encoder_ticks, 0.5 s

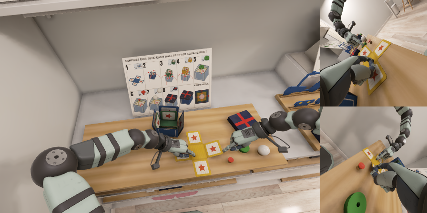R joints 115 61 48 113 29 -30 -118, 412 -178 50, 1 13 -99, 2 99 13, 0, tips 28 65 80, 24 87 104, 5 33 53, -9 31 49. L joints 104 38 53 110 17 -17 -105, 421 43 20, -1 -15 -99, 1 99 -15, 0, tips 28 -66 79, 24 -93 102, 4 -33 53, -8 -32 49. Torso joints 687. Base. Camera 165 133 715, 61 -4 -79, -12 -99 -5
3359,2738,2599,3334,2381,1710,700,0,28,65,80,24,87,104,5,33,53,-9,31,49,3230,2486,2654,3294,2237,1852,851,0,28,-66,79,24,-93,102,4,-33,53,-8,-32,49,687,0,0,2048

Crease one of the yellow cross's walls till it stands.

3349,2702,2637,3362,2333,1733,779,0,28,65,79,25,98,100,5,34,53,-9,31,49,3230,2476,2651,3293,2246,1862,853,0,28,-66,79,23,-89,103,4,-33,53,-8,-32,50,687,0,0,2048
